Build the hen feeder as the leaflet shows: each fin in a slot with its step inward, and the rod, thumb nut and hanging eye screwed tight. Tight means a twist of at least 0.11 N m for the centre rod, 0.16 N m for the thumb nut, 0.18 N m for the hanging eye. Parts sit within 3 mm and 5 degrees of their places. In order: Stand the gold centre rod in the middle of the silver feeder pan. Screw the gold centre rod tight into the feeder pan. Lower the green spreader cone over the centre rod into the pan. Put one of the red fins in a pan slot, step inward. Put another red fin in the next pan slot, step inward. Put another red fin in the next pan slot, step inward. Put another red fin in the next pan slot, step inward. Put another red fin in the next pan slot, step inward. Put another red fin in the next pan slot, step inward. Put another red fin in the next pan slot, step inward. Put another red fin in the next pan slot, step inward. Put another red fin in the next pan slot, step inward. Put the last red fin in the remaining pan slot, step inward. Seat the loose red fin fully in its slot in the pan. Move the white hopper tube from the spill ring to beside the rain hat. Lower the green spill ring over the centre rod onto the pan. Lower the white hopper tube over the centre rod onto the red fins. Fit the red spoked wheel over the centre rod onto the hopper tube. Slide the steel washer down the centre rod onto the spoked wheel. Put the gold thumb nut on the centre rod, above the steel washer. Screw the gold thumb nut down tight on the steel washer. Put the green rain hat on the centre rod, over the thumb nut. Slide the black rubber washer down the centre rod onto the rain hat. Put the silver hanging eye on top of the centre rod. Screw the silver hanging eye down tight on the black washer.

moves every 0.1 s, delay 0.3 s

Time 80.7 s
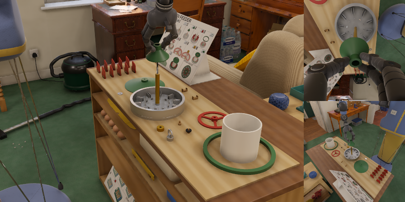C528 R504610574489591539403498477021t500478676i515523678m485521678e482510440

R497524498501500500500
R498524500e503510503
R499524501
R499523502
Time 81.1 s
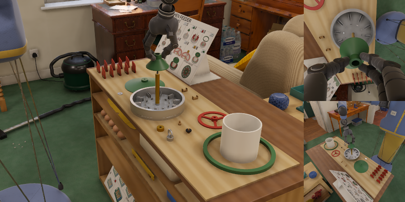C528 R504620575486594531403493477021t500478676i515523678m485521678e487512447

R498526501
R498524501
R498524500
R498524500e502511502
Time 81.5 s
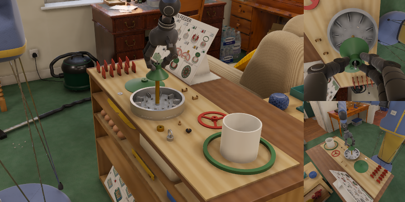C528 R504631575485594531403492477021t500478676i515523678m485521678e489516449

R498524500e503509504
R498521501
R498517501
R498511500
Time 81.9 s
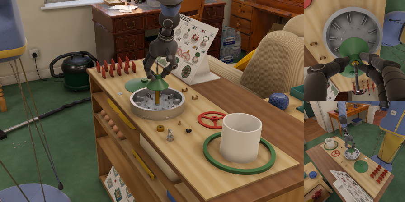C528 R504642575485594531403492477021t500478676i515522678m485521678e491521451

hold
hold
hold
hold
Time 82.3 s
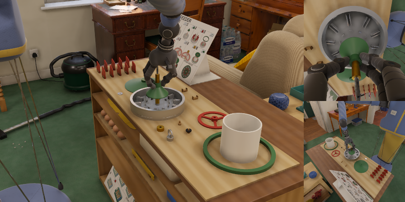C528 R504650575485594531403492477021t500478676i515522678m485520678e492524453

R498499500
R498501501
R498504501
R498505500
R498504500
R498504500
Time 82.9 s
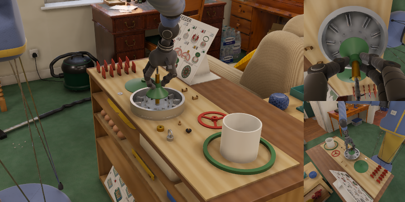C528 R504651575486594531403493477021t500478676i515522678m485520678e492524453

R498504501
R498505501
R498505500i500492497m500487494
R498504500
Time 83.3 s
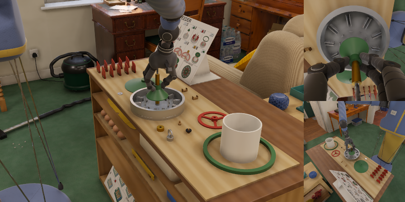C528 R504653575486594531403493477021t500478676i515522678m485520678e492525453

R498504501
R498505501
R499505500
R499504500
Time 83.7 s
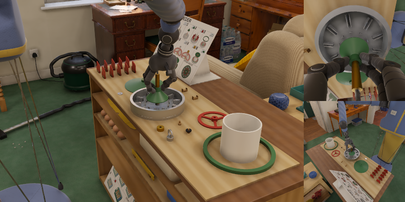C528 R504655575486594531403493477021t500478676i515522677m485520678e492527454

R498504501
R498504501
R498504501
R498504501
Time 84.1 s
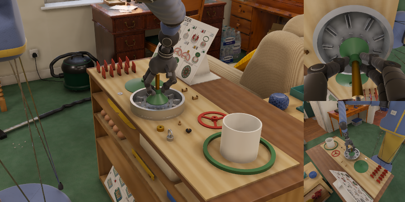C528 R504658575486594531403493477021t500478676i515522677m485520678e493528454

R498504501
R499505500
R499505500
R498504501
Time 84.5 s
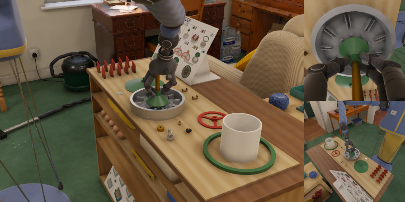C528 R504660575486594531403493477021t500478676i515522677m485520678e493529455

R498502501
hold
hold
Rt500510497i500494499m500490497
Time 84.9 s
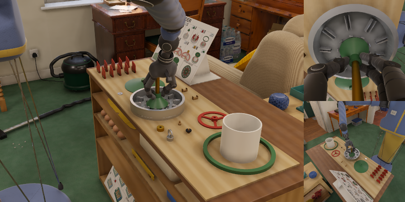C528 R504663575486594531403493477021t500478676i515522677m485520678e493530455

Rt500503499i500498500m500497499
Rt500499500i500501500m500501500
R499498501t500498500i500502500m500502500
R499489500t500497500i500504500m500503500
R499476500t500496500i500505500m500504500e498487495
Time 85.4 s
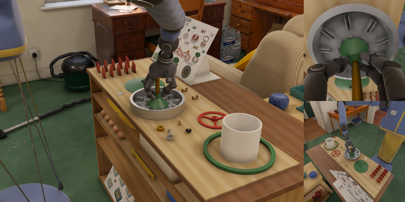C528 R504663575486594531403493477023t500477677i515523678m485521678e493531455

R499459500t500495500m500505500
R498447500i500502500
R499440500m500503500e492476488
R499436501e492474489
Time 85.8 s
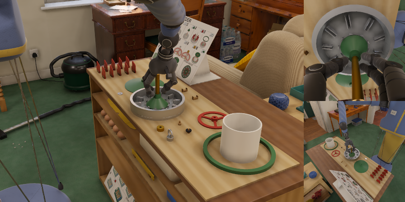C528 R504656575486594531403493477031t500473677i515527678m485525678e493528454

R498439502e493475492
R497447503e495479496
R494465508499499500500
R489481514498499500500
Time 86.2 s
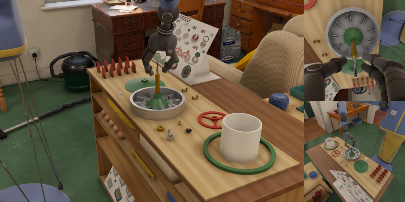C528 R504632575486594532403494477036t500470677i515528678m485528678e489518449

R480497524497498500500
R472507533496497499500e520496538
R465516541495497498500e525497551
R461518547495496497500e527500562
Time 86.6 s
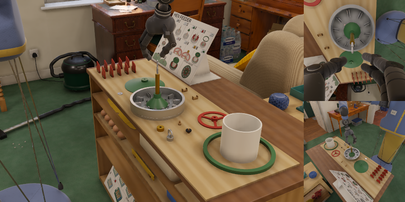C528 R501619579486594530403493477036t500470677i515528678m485528678e489511450

R458520549495496497500e527505568
R459520548495496497500e523506573
R459520548495496497500e520506575
R459520547496496497500e515509576
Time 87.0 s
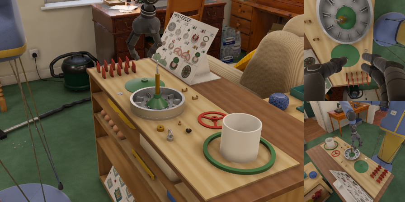C528 R487626597488597522404494472036t500470677i515528678m485529678e500509472

R460518547496497497500e510509578
R460519546496497497500e505510580
R461519546496496497500e500511579
R461519546496496497500e495511580
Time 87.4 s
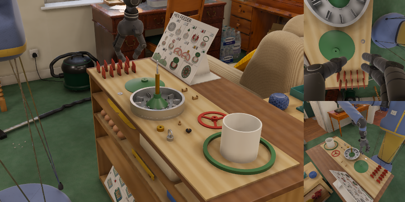C528 R472634614490598515405496468036t500470677i515528678m485529678e508511505

R461520546496496497500
R461519547496496496500
R462520545496496496500
R464520541496497496500e479515568
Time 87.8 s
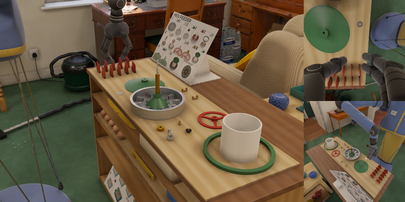C528 R455644636494600507407497462036t500470677i515528678m485529678e509515540

R472518531497497497500e481513552
R482515520e488512533
R491510510500499499500
hold
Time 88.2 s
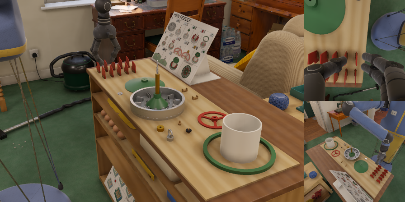C528 R440653654499600501409499458036t500470677i515528678m485529678e501521573

hold
hold
Rt500501500m500499500
Rt500510500i500492501m500490500
